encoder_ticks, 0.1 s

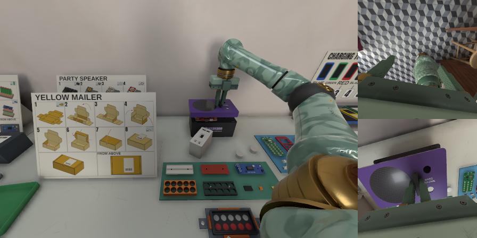R joints 113 82 -80 82 141 -138 95, 453 -576 982, 1 1 -100, -68 -73 -1, 12. L joints 64 137 -55 135 140 -87 64, 239 479 958, 1 0 -100, 57 -82 1, 110. Torso joints 209. Base. Head -44 34. Camera 189 -62 1260, 60 -58 -56, -69 -72 0
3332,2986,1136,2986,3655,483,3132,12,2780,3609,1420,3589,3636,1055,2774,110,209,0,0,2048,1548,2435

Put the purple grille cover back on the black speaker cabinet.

3330,2985,1137,2978,3652,484,3124,0,2780,3609,1420,3589,3636,1055,2774,110,209,0,0,2048,1549,2435
